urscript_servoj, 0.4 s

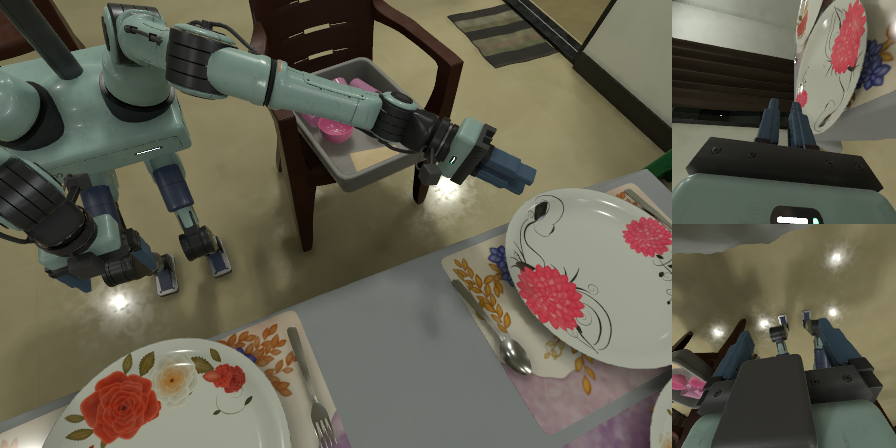R joints -47 37 -22 87 -12 58 34, 362 34 754, 0 0 -100, 0 -100 0, 94. L joints 1 52 -77 68 164 30 -27, 510 674 874, 76 64 -12, -9 -8 -99, 17. Torso joints 147. Camera 715 265 1333, -45 21 -87, 38 92 2
servoj([-0.8246, 0.6457, -0.3802, 1.5154, -0.2081, 1.0143, 0.5906]) # right
rq_move(0) # right
servoj([0.0089, 0.9118, -1.3524, 1.1930, 2.8544, 0.5226, -0.4644]) # left
rq_move(209) # left
set_torso([0.147])

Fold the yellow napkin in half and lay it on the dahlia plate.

servoj([-0.8266, 0.6427, -0.3807, 1.5151, -0.2088, 1.0173, 0.5912]) # right
servoj([0.0072, 1.1772, -1.7335, 1.1902, 2.8537, 0.5993, -0.0075]) # left
set_torso([0.146])
